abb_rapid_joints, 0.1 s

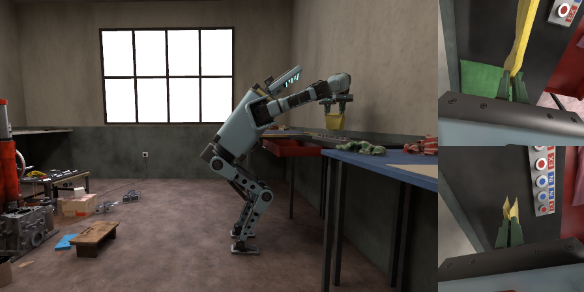R joints 148 11 -90 54 -75 106 -44, 630 -101 976, -1 0 -100, -100 1 1, 3. L joints 146 13 -85 55 101 -107 -45, 632 108 976, 0 -1 -100, -100 0 0, 7. Torso joints 240. Base. Camera -152 -1572 921, -2 99 -11, 100 2 0
T_ROB_R: MoveAbsJ [148.1,11.4,-89.8,54.4,-75.1,105.6,-44.3], vmax, fine, tool0;
T_ROB_R: g_MoveTo 2.9;
T_ROB_L: MoveAbsJ [145.8,12.6,-84.8,55.2,100.8,-107.4,-45.0], vmax, fine, tool0;
T_ROB_L: g_MoveTo 7.0;
Set_torso [239.5];
Set_base [0.0,0.0,0.0];

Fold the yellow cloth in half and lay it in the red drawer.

T_ROB_R: MoveAbsJ [148.1,11.4,-89.8,54.3,-75.1,105.6,-44.3], vmax, fine, tool0;
T_ROB_R: g_MoveTo 0.0;
T_ROB_L: MoveAbsJ [145.9,12.7,-84.7,55.4,100.9,-107.6,-44.9], vmax, fine, tool0;
T_ROB_L: g_MoveTo 4.1;
Set_base [-0.1,-0.1,0.0];
